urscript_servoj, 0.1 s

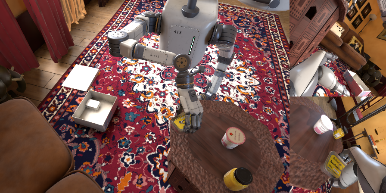R joints 99 14 -88 98 60 -67 36, 487 85 501, 30 -13 -95, 65 76 10, 60, tips 15 9 125, 21 84 125, 4 84 125, -13 85 121, -27 81 109. L joints -39 19 -10 75 -29 68 99, 161 68 205, 10 -99 -9, -97 -8 -23, 96, tips 15 12 123, 21 -106 124, 4 -106 125, -13 -107 122, -28 -104 102. Torso joints 23. Camera 843 16 1072, -59 -15 -79, -29 96 3
servoj([1.7222, 0.2528, -1.5382, 1.7039, 1.0424, -1.1779, 0.6227]) # right
rq_move(95) # right
set_thumb([0.015, 0.009, 0.125]) # right
set_index([0.021, 0.084, 0.125]) # right
set_middle([0.004, 0.084, 0.125]) # right
set_ring([-0.013, 0.085, 0.121]) # right
set_little([-0.027, 0.081, 0.109]) # right
servoj([-0.6752, 0.3288, -0.1831, 1.3088, -0.5133, 1.1892, 1.7215]) # left
rq_move(0) # left
set_thumb([0.015, 0.012, 0.123]) # left
set_index([0.021, -0.106, 0.124]) # left
set_middle([0.004, -0.106, 0.125]) # left
set_ring([-0.013, -0.107, 0.122]) # left
set_little([-0.028, -0.104, 0.102]) # left
set_torso([0.023])

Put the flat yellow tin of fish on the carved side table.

servoj([1.7151, 0.1790, -1.5395, 1.6153, 1.0665, -1.1784, 0.5909]) # right
rq_move(134) # right
set_thumb([0.016, 0.039, 0.120]) # right
set_index([0.020, 0.068, 0.124]) # right
set_middle([0.004, 0.076, 0.124]) # right
set_ring([-0.013, 0.080, 0.122]) # right
servoj([-0.6747, 0.3285, -0.1832, 1.3079, -0.5132, 1.1899, 1.7215]) # left
